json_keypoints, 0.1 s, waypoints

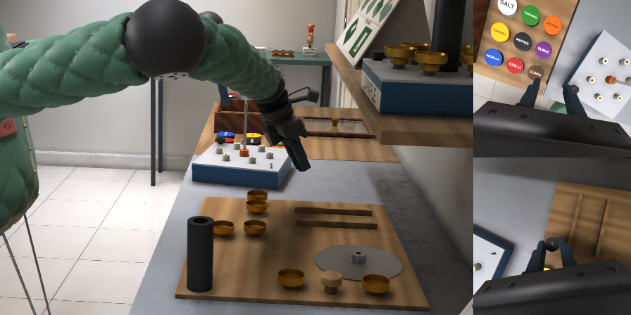R 778 70 114, 42 20 -88, 43 -90 0, 27. L 574 511 163, 25 4 -97, 16 -99 0, 46. Base. Camera 712 -1442 547, -5 96 -27, 100 6 3
{"right": {"points": [727.7, 46.0, 219.8, 768.3, 91.2, 113.7, 788.6, 49.2, 113.8]}, "left": {"points": [544.3, 506.6, 279.1, 579.3, 479.0, 162.9, 568.9, 543.9, 162.9]}, "base": [0.0, 0.0, 0.000]}

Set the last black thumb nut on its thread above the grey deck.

{"right": {"points": [716.0, 73.1, 222.1, 756.9, 114.7, 115.9, 773.2, 85.4, 116.0]}, "left": {"points": [546.5, 498.8, 277.1, 582.3, 473.7, 160.6, 565.6, 537.3, 160.4]}, "base": [0.2, 0.1, 0.000]}
